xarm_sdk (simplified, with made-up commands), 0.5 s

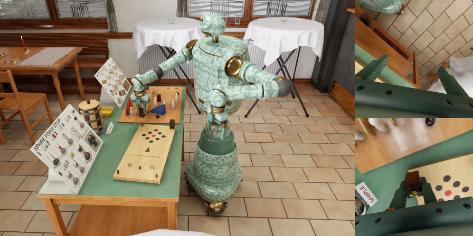R 541 -95 120, 0 -1 -100, -78 63 0, 30. L 337 422 198, 0 0 -100, 0 100 0, 110. Base. Camera 1032 1328 942, -40 -76 -51, -88 47 -2
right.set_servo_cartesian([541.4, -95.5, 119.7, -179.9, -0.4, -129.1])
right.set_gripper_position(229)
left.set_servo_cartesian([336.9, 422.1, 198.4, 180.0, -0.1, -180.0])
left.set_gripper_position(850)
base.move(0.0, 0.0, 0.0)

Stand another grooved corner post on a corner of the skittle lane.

right.set_servo_cartesian([550.2, -79.8, 93.2, -179.6, 0.5, -127.3])
right.set_gripper_position(153)
left.set_servo_cartesian([336.6, 421.8, 198.7, 180.0, 0.0, -180.0])
base.move(0.1, -0.3, 0.0)
